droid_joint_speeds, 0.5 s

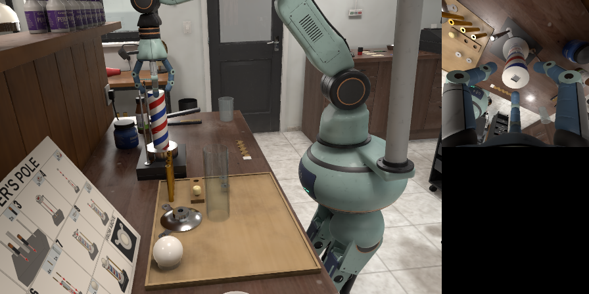R joints 6 26 72 1 77 78, 559 -53 263, 0 1 -100, 11 -99 -1, 71, tips 0 -43 146, 38 21 146, -38 22 146. Torso joints 314. Base. Camera 454 982 494, -8 -92 -39, -99 10 -3

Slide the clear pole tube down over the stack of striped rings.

[-0.30, -0.29, 0.35, -0.05, -0.12, 0.25, 0.49, 0.000, 0.000, 0.000, 0.000, 0.000, 0.000, 0.000, 0.000, 0.000, 0.000, 0.000, 0.000, 0.000]
